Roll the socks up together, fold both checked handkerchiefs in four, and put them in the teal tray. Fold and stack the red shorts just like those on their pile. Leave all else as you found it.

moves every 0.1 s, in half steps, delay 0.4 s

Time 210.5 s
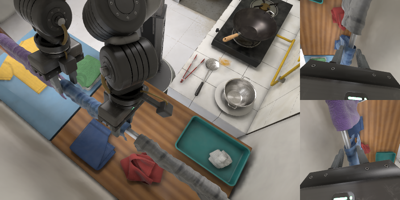C568 R440614306482595475556531577036e429543382 L481614277482595475445469423036e519557353

L499500502
R501500502500500500497 L500498500500500500497
L500500500
R500500500500500500497 L500500500500500500497
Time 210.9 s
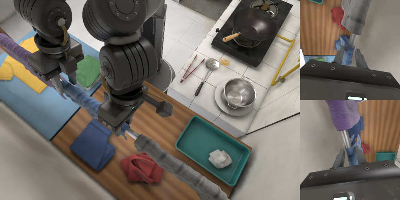C568 R440614306482595475556531577030e429543382 L481614277482595475445469423030e519557353

hold
R500500500500500500497 L500500500500500500497
hold
R500500500500500500497 L499500502500500500497
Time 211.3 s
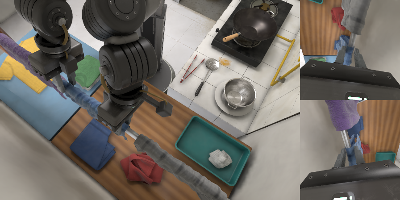C568 R440614306482595475556531577024e429543382 L481614277482595474445469423024e519557353

hold
R500500500500500500497 L500500500500500500497
hold
hold
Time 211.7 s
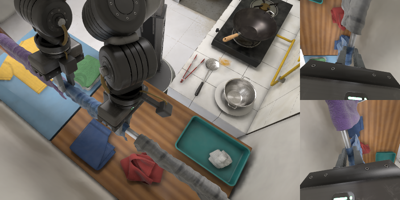C568 R440614306482595475556531577019e430543382 L481614277482595475445469423019e519557353

hold
hold
R499502502
hold
